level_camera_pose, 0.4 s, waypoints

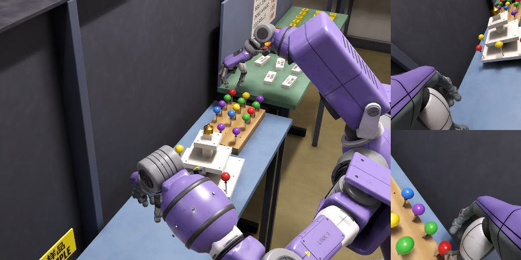R 152 861 1610, 0 100 0, -100 0 2, 28, tips 15 25 124, 24 69 126, 6 69 125, -10 40 66. L -84 764 824, 0 100 0, 40 0 -91, 42, tips 15 -18 124, 24 -75 126, 6 -75 126, -10 -41 66. Camera 980, 1 55 83, 100 -2 0
R538715652500600500400500502028t500500500i500500500m500500500r500500500 L479691456500600500540500409042t500500500i500500500m500500500r500500500

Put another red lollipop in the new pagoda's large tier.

R538722652500600500400500502028
